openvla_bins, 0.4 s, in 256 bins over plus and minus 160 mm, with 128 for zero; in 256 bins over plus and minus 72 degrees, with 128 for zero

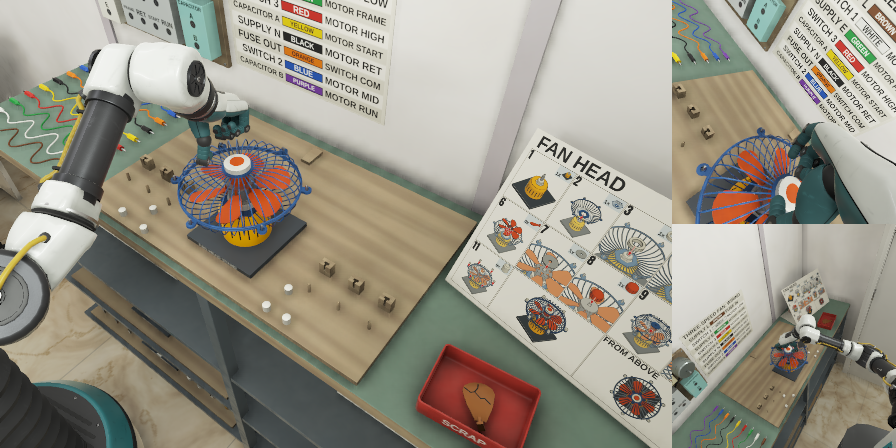R -195 -122 841, -1 70 72, 24 -69 68, 30, tips 16 16 107, 16 78 108, 7 44 74, -10 40 66, -22 40 59. Base. Camera 731, 1 -69 -72

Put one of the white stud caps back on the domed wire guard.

128 128 128 128 128 128 247 127 107 140 133 147 140 127 171 168 128 128 128 128 128 129 128 128 128
